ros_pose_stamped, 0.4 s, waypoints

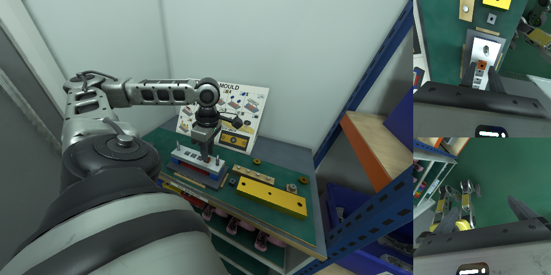R 200 -299 1053, 0 0 -100, 0 -100 0, 110. L 274 370 935, 0 0 -100, -86 -50 0, 29. Base. Head 58 35. Camera 86 75 1251, 43 69 -58, 85 -53 0
right_pose: {position: {x: 0.1996, y: -0.2992, z: 1.0534}, orientation: {x: -1.000, y: 0.000, z: 0.000, w: 0.000}}
right_gripper: {position: 0.1100}
left_pose: {position: {x: 0.2737, y: 0.3700, z: 0.9349}, orientation: {x: 0.867, y: -0.498, z: 0.001, w: 0.001}}
left_gripper: {position: 0.0290}
base: {forward: 0.0000, left: 0.0000, turn_left: 0.000}
head: {pan: 1.014, tilt: 0.615}

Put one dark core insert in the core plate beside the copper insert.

right_pose: {position: {x: 0.1997, y: -0.2993, z: 1.0530}, orientation: {x: -1.000, y: 0.000, z: 0.000, w: 0.000}}
left_pose: {position: {x: 0.3136, y: 0.2998, z: 0.9401}, orientation: {x: 0.855, y: -0.519, z: 0.001, w: 0.001}}
left_gripper: {position: 0.0340}
head: {pan: 1.011, tilt: 0.615}
